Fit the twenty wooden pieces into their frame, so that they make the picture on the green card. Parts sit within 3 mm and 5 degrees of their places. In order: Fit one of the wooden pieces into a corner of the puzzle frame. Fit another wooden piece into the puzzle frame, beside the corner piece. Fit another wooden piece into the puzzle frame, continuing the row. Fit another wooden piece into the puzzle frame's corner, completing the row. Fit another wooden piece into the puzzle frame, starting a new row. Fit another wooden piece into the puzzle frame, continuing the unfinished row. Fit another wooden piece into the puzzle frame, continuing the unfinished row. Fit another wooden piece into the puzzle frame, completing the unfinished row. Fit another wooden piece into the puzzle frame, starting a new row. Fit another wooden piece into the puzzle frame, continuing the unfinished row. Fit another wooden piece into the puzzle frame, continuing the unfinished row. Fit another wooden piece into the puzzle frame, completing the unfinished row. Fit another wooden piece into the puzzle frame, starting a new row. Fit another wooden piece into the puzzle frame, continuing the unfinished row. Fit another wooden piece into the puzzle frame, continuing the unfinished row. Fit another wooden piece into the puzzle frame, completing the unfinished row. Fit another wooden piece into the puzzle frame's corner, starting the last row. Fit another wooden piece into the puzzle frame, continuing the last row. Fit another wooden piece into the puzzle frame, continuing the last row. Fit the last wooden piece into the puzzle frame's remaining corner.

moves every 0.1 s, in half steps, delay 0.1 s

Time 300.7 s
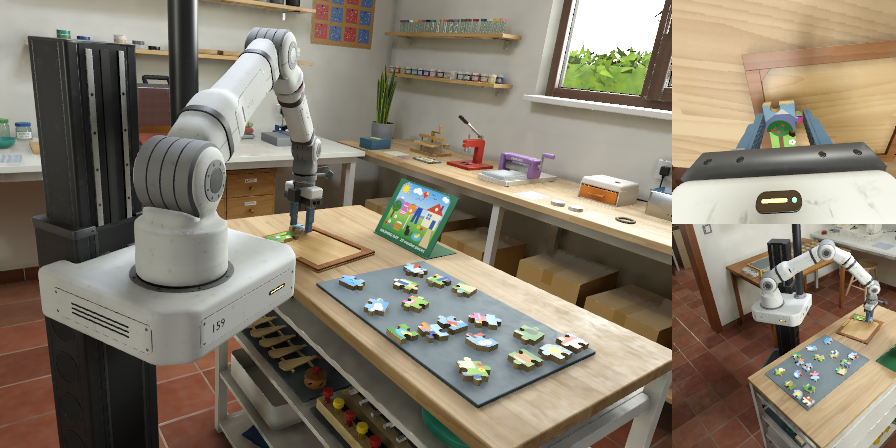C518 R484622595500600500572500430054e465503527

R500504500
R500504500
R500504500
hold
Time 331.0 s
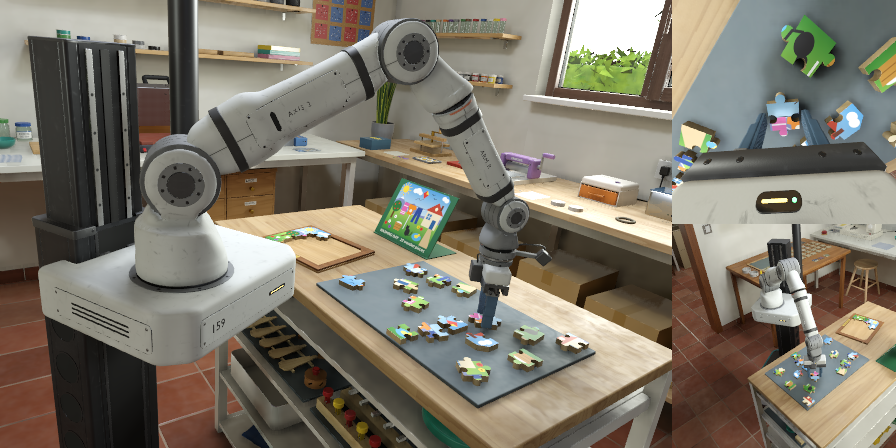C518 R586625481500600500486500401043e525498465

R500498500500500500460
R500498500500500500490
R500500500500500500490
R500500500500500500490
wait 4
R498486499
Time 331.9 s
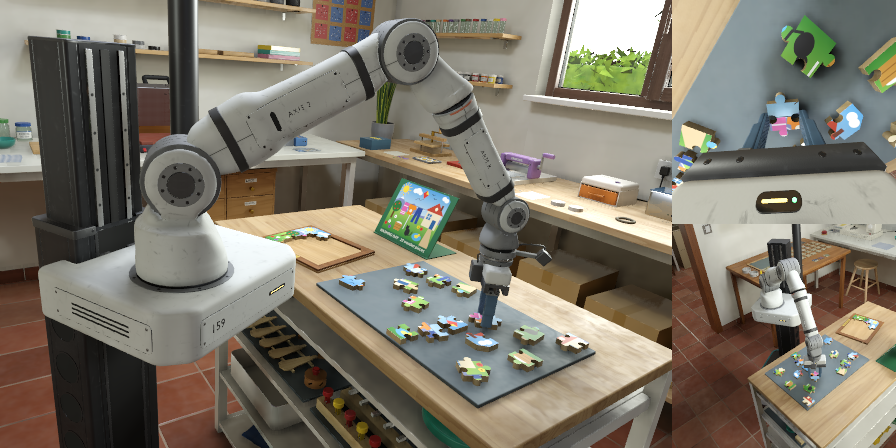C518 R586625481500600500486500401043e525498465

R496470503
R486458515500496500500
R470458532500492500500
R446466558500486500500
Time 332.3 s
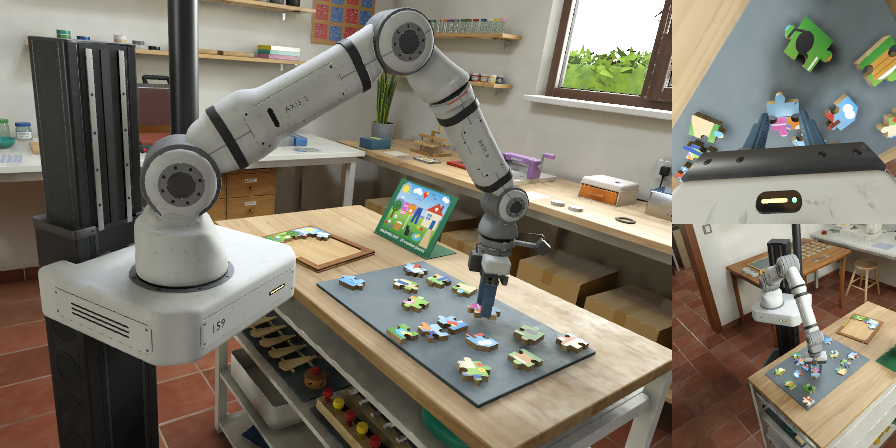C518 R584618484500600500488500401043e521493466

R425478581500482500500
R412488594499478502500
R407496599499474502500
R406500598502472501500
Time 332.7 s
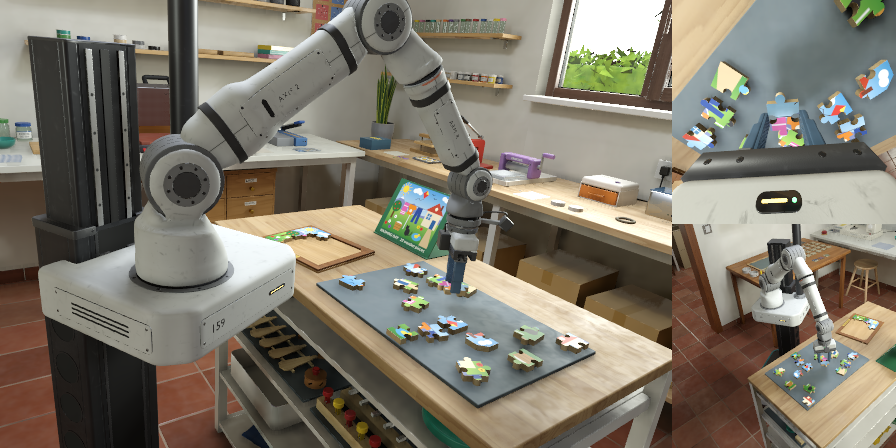C518 R570615500500600499501499400043e514488473

R405500600502472501500
R407498601502474501500
R407500601500474500500
R406500598500472500500
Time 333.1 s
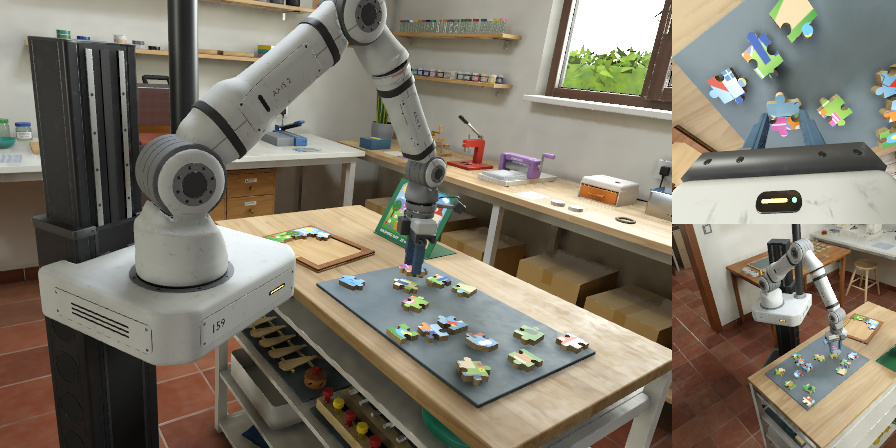C518 R551615521500600500520500402043e504484485

R407500599502470501500
R407498599501472503500
R407500601501472503500
R407500601500472500500
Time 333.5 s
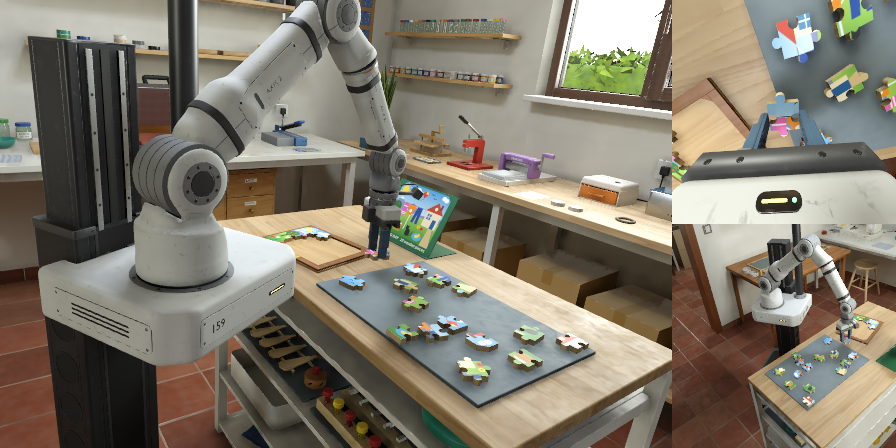C518 R530615545500600500542500409043e491485500

R407500601500472500500
R407500601502474501500
R407500599502476501500
R408500597502476501500
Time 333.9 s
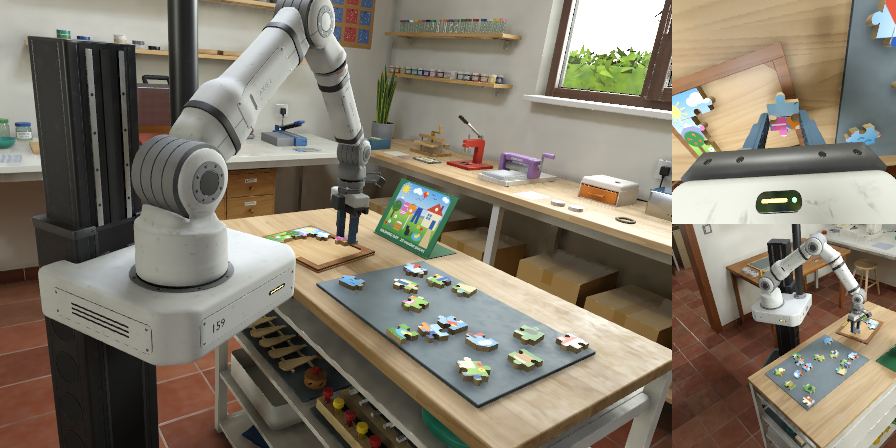C518 R511615566500600500558500419043e480488511

R411500596502476501500
R420506587500480500500
R432512573500484500500
R451520552502490501500
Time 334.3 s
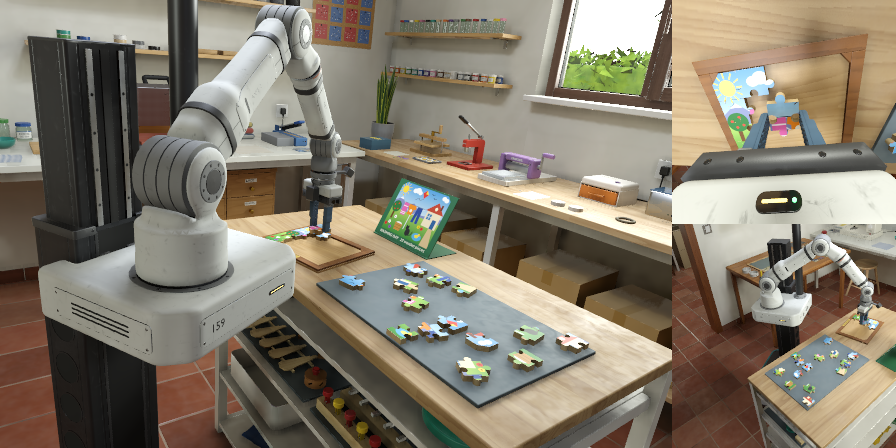C518 R494616584501600499569499428043e470494520

R470522532502492501500
R488520514
R497514505
hold
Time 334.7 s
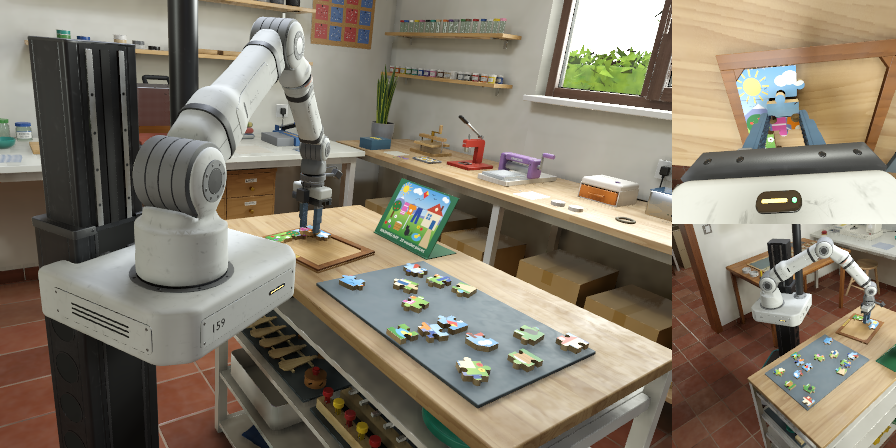C518 R491620588500600500572500431043e468498523

hold
hold
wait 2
R500504500
R500508500
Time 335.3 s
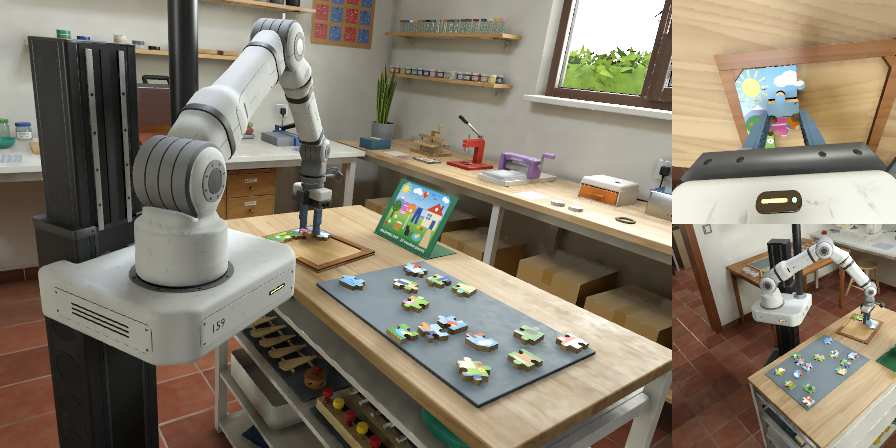C518 R491621588500600500572500430043e468499523

R500508500
R500506500
hold
R500504500
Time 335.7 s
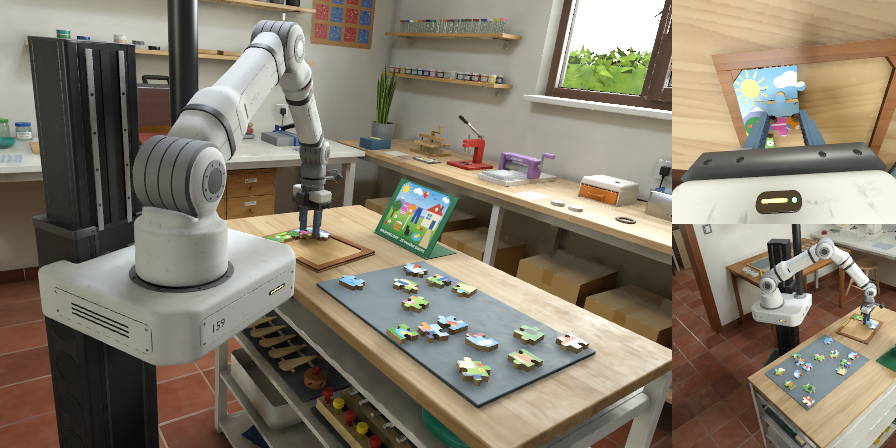C518 R491622588500600500572500430043e469500524

R500504500
R501504498
R500504500
hold
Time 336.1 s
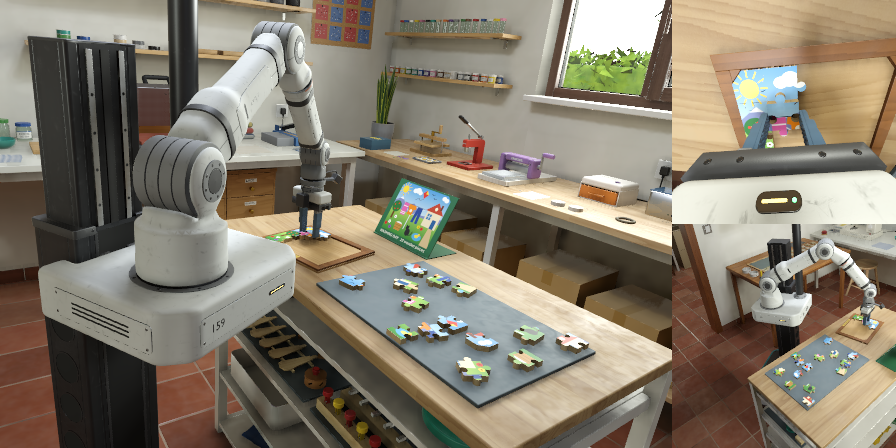C518 R491623588500600500572500430043e469500524

hold
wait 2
R500502500
R500504500
R500506500
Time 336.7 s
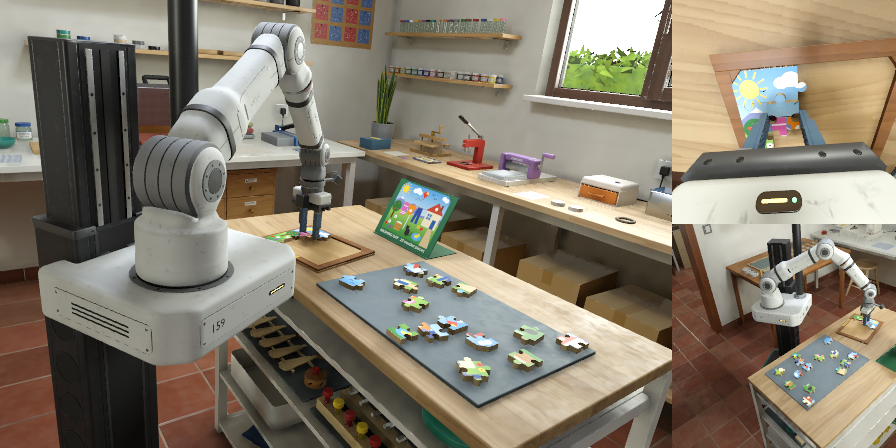C518 R491624588500600500572500430043e469501524

R500506500
hold
R500500500500502500510
R500500500500502500507
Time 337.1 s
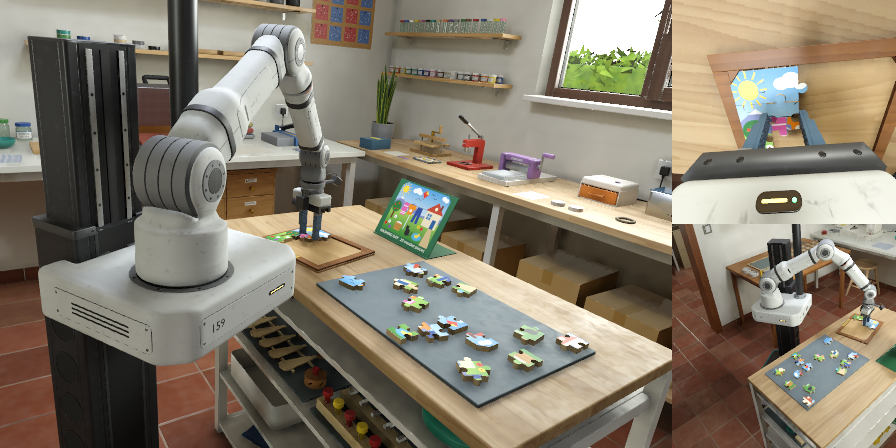C518 R491624588500600500572500430043e469501525

hold
hold
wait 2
R500486500
R502474496
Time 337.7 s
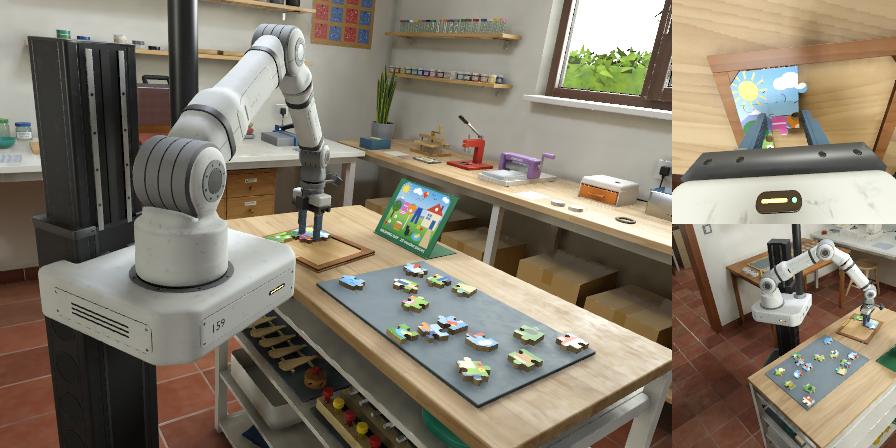C518 R491624588500600500571500430050e469501524

R511462483500498500500
R524460465500496500500
R544466439500494500500
R561478414500492500500
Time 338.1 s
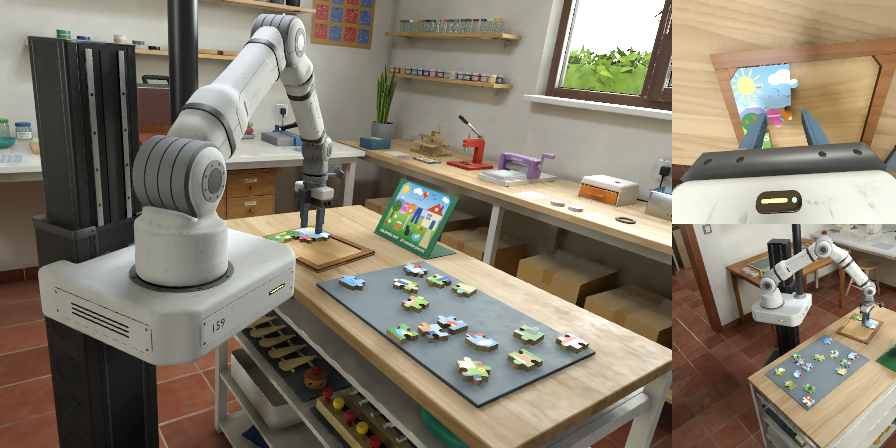C518 R494617584500600500573500431050e471493519

R570490397500492500500
R576494390500494500500
R577498389498494499500
R576500390
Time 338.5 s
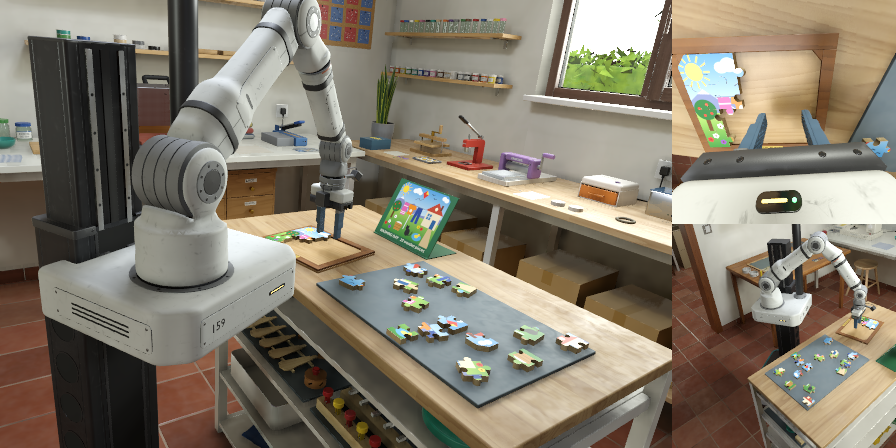C518 R508615562500600501576501435050e479485508

R574500389498496499500
R576498390
R576500390500498500500
R576500390
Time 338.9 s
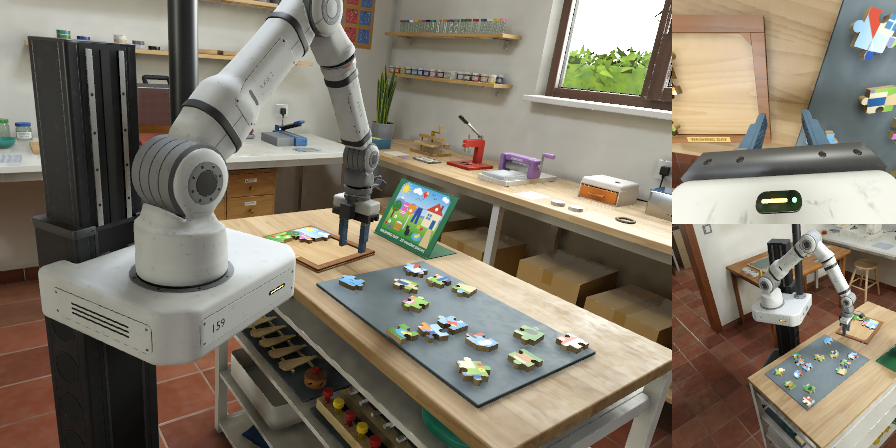C518 R521615542500600500577500437050e486481499

R576500390
R576498390
R575500392
R573502396
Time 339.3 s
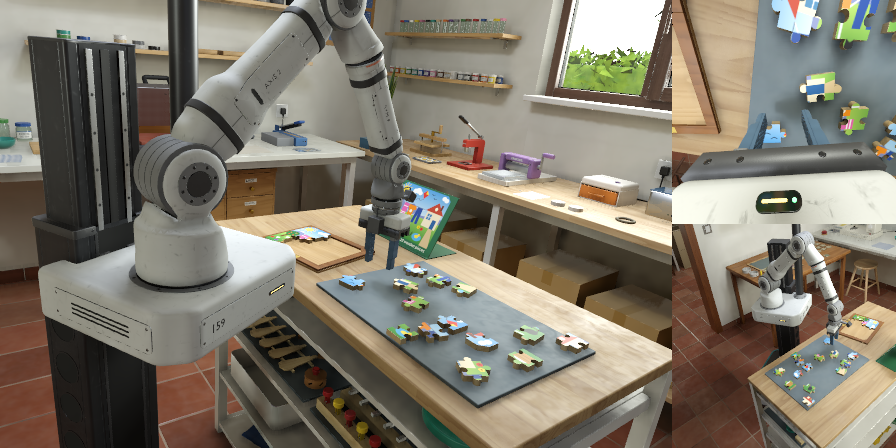C518 R536615519500600501578501437050e496479486

R565504407
R553508422498502499500
R538514443
R525518463
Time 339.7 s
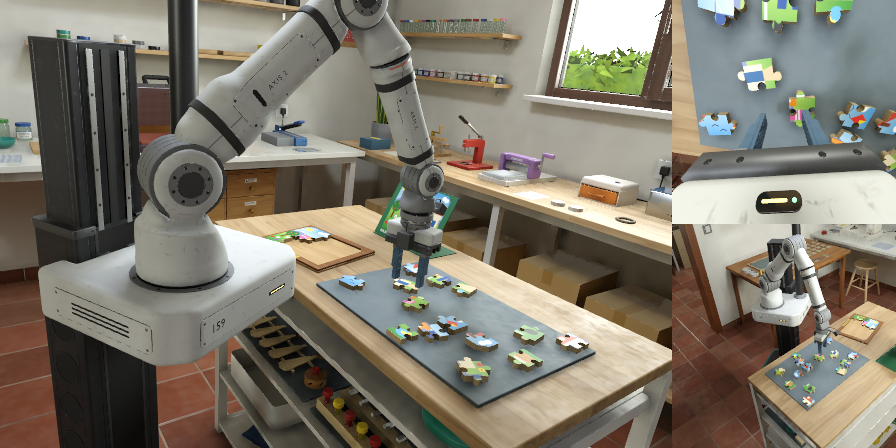C518 R550616498500600501577501437050e505480474

R513516484
R504512496
R500506500
R500502500
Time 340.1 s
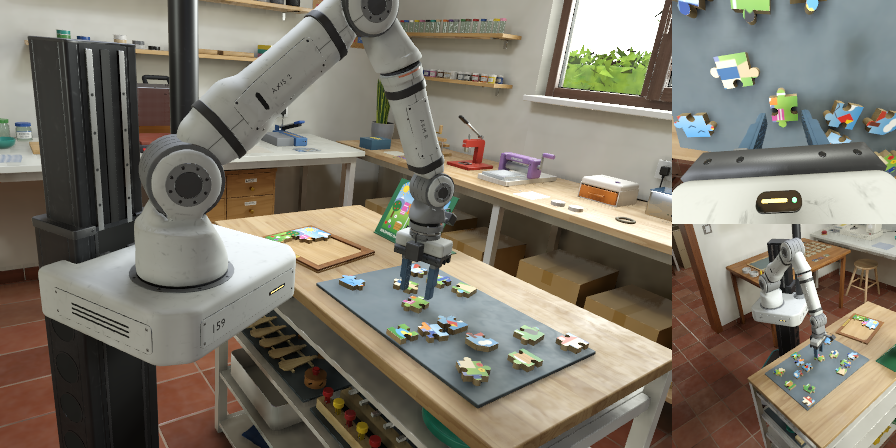C518 R552619495500600500577500437050e508482474

hold
hold
R500510500
R500520500
R500524500
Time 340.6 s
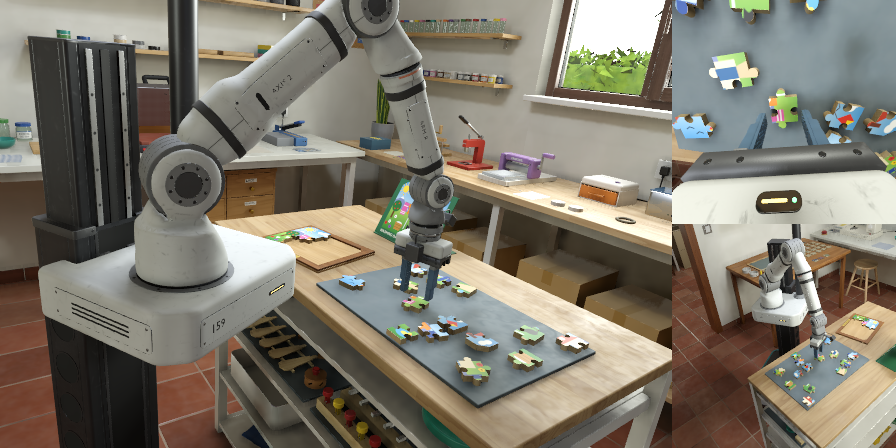C518 R552621495500600500577500437050e509483474

R500520500
R500512500
R500508500
hold
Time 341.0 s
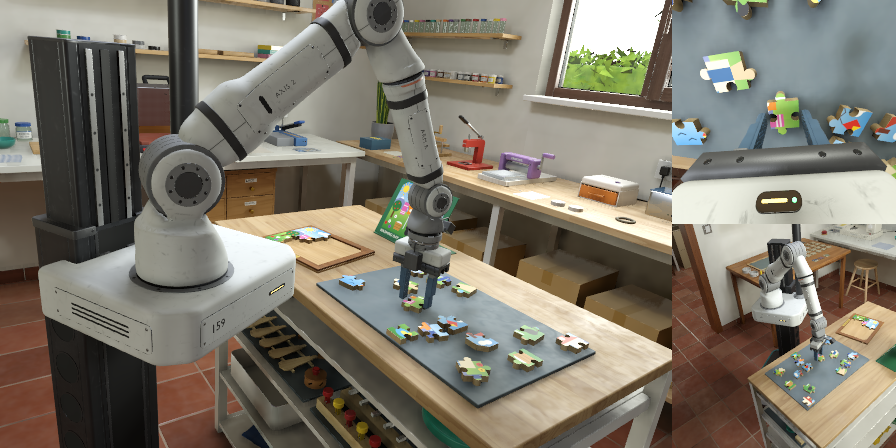C518 R552624495500600500577500436050e510485475

hold
R500500500500500500460
R500500500500500500460
R500500500500500500460
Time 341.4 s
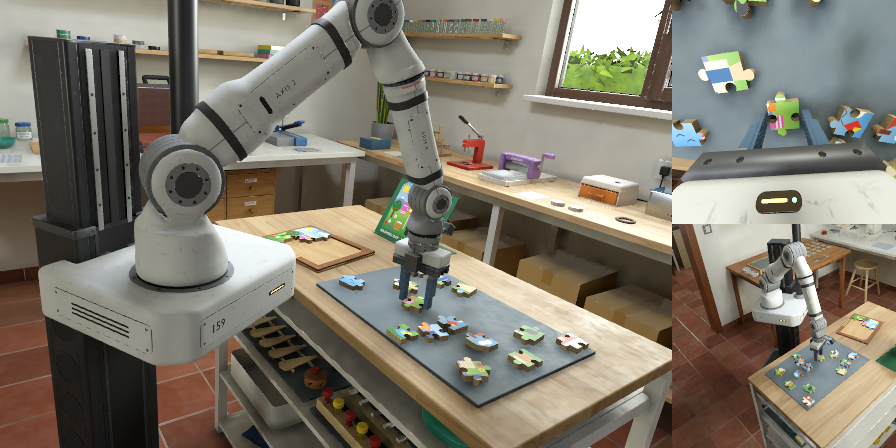C518 R552625495500600500577500436046e511485475

R500500500500500500460
R498500499500500500490
R500500500500500500490
R500500500500500500490
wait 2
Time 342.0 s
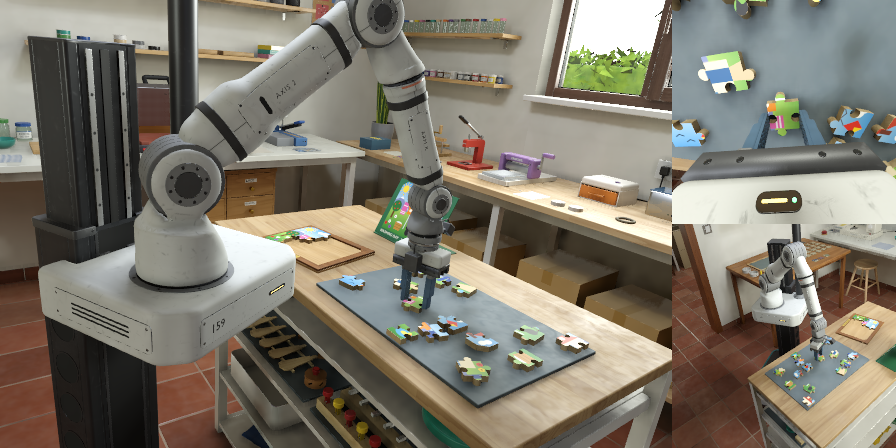C518 R552625495500600500577500437043e511485475

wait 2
R500486500
R497470501
R488458514500508500500
R473458531500516500500
R451468558499530502500
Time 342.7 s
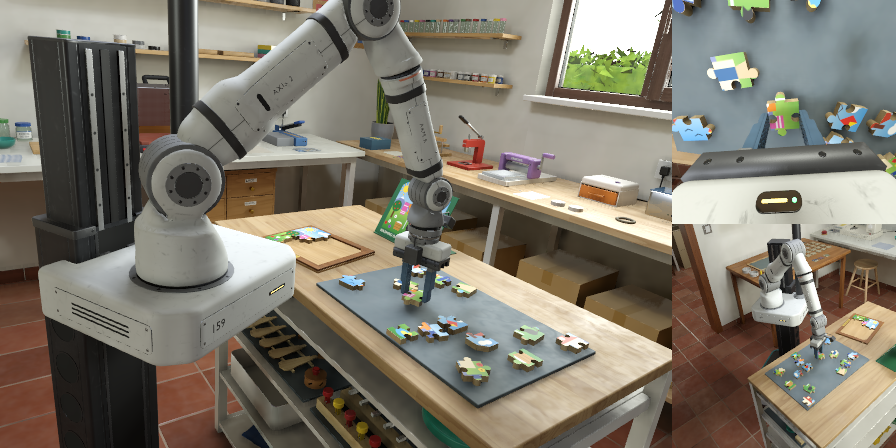C518 R551619496500600500575500434043e505480475

R433478580499542502500
R421490594500550500500
R415496601500554500500
R413500602502554501500
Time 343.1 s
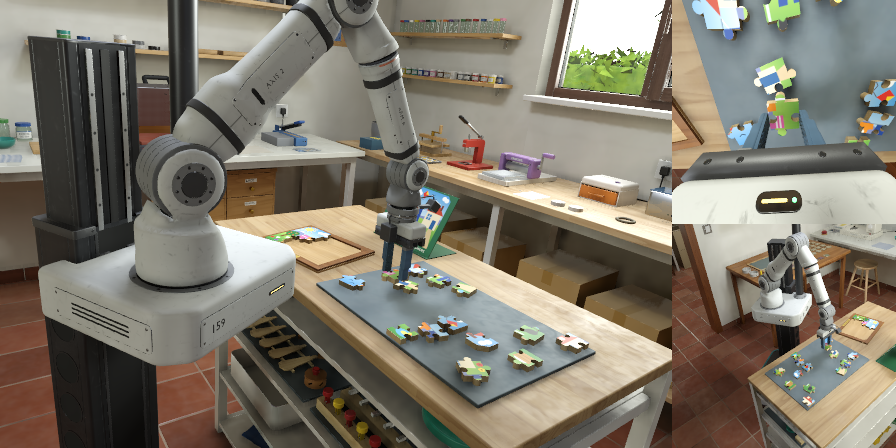C518 R537615513500600499552499414043e496478485

R415500602502554501500
R415500601502554501500
R415500601502556501500
R415500602502556501500
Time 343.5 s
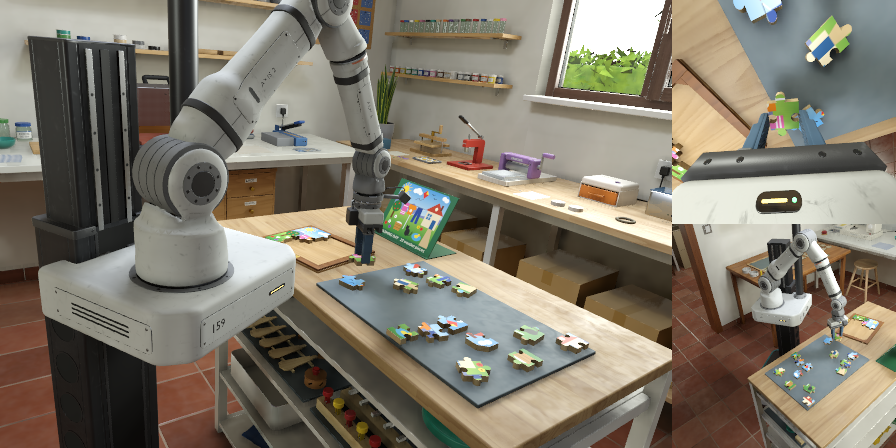C518 R522615532500600500521499402043e488478494

R415500602499558502500
R416500603499558502500
R416502603502560501500
R415502601502560501500
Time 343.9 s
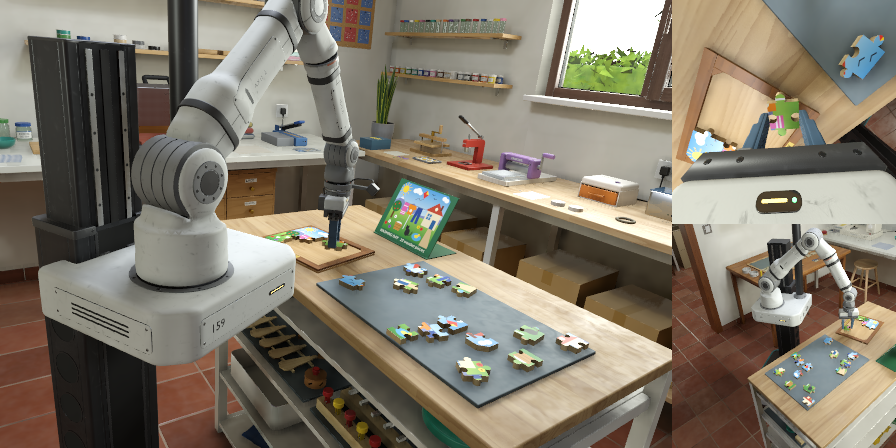C518 R505615553500600499480499402043e477482505

R417502597502558501500
R429506587502552501500
R441512573500544500500
R459518551500532500500
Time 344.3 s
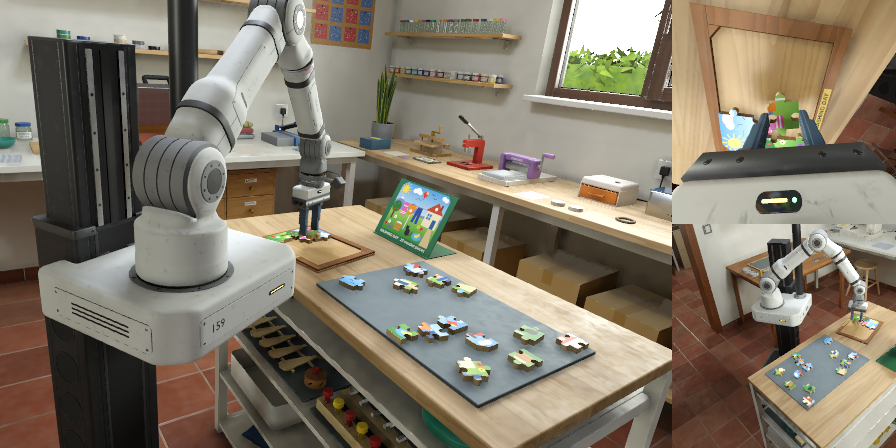C518 R488616575500600500440500420043e466489517

R472520533502522501500
R488518514
R497514505
R500508500500500500500
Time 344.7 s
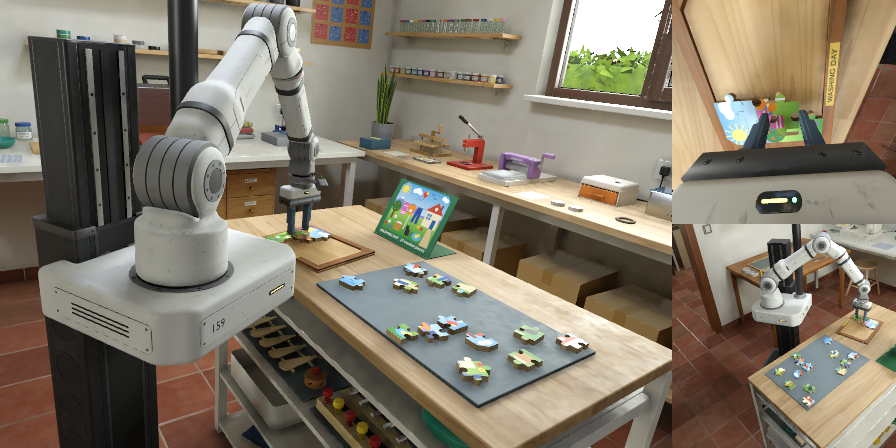C518 R483619581500600500430500429043e465493521

hold
hold
hold
hold
R500504500
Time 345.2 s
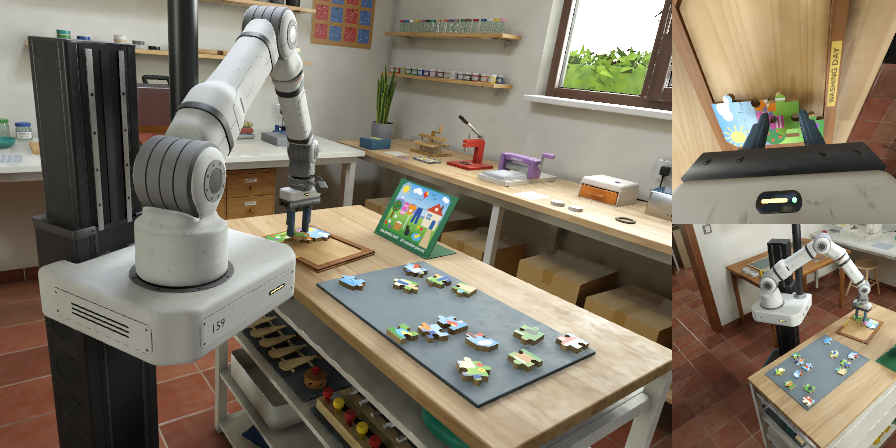C518 R483620581500600500430500429043e465493521

R500508500
R500508500
R500506500
hold
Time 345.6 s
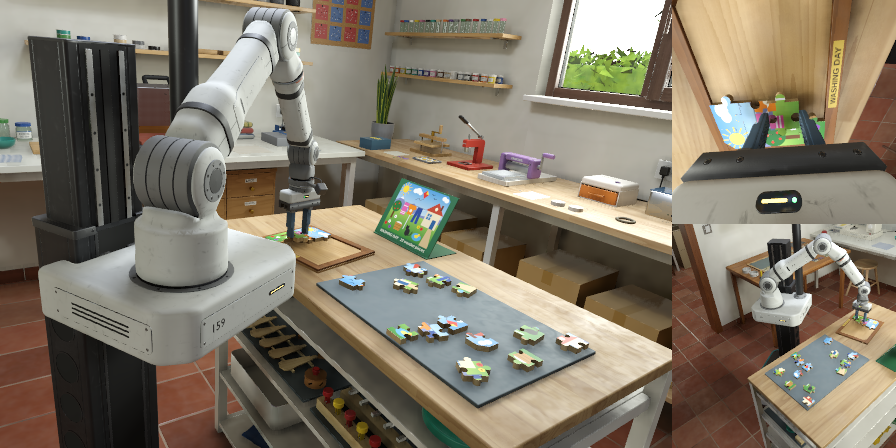C518 R483622581500600500430500429043e465494521

R500504500
R500504500
R500504500
R500502500
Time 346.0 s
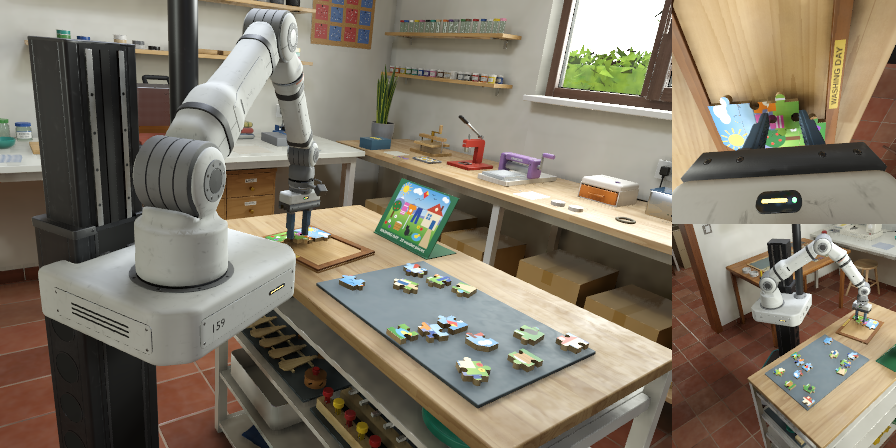C518 R483623581500600500430500429043e465495522

R500502500
hold
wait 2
R500502500
R500506500
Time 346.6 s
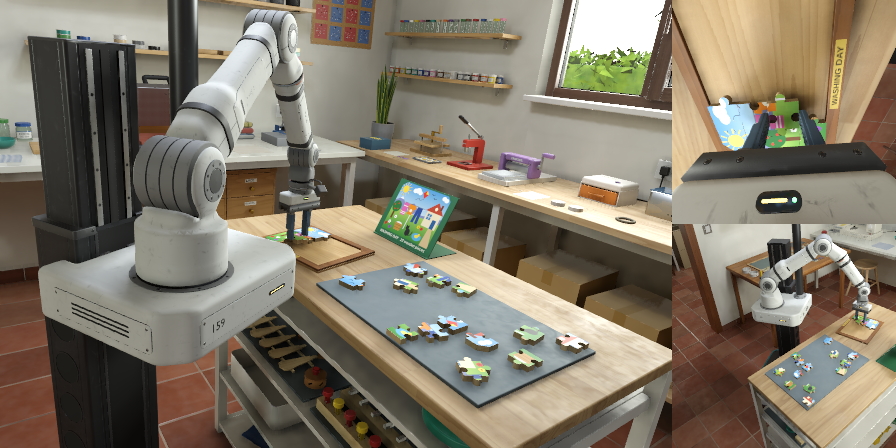C518 R483623581500600500430500429043e465495522

R500506500
R500506500
hold
R500502500500500500510
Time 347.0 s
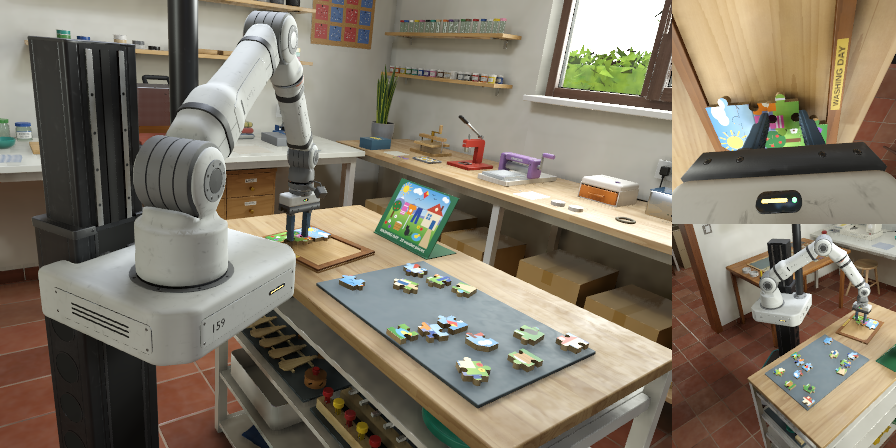C518 R483624581500600500430500429043e465496523

R500500500500500500507
hold
hold
hold
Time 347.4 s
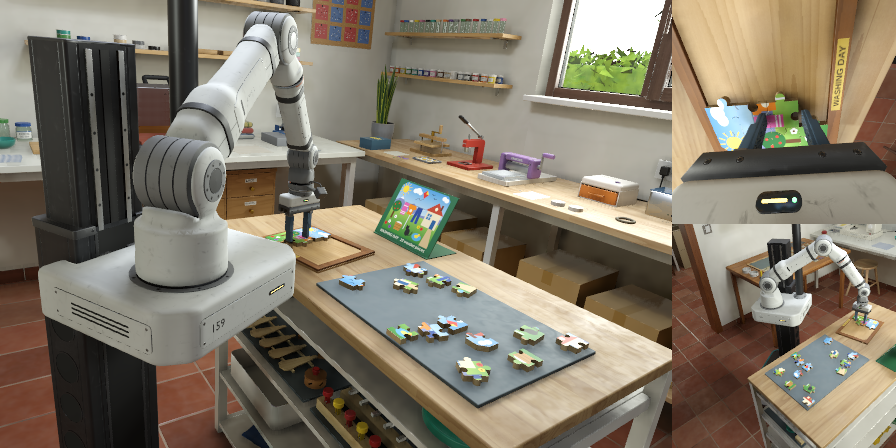C518 R483624582500600500430500429050e465496523

hold
R500486500
R502474496
R513462484500494500500
R531460466500488500500
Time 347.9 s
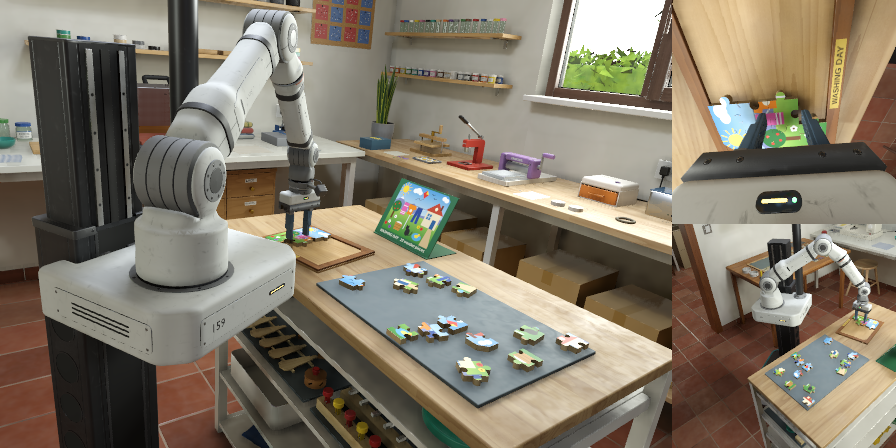C518 R483621581500600500430500429050e465493520

R555466440500480500500
R576478415500472500500
R586490400500468500500
R591496396500468500500
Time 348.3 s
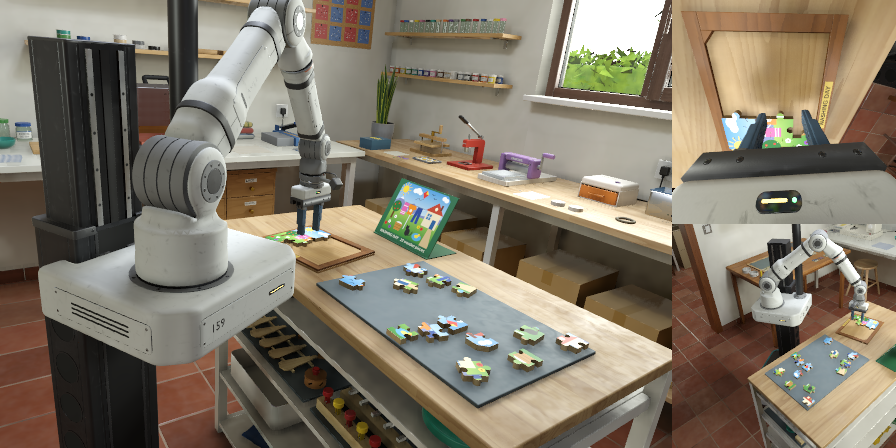C518 R495615567500600500443500418050e473484511

R592498394498468499500
R593500395498468499500
R593500397500470500500
R592500394500472500500
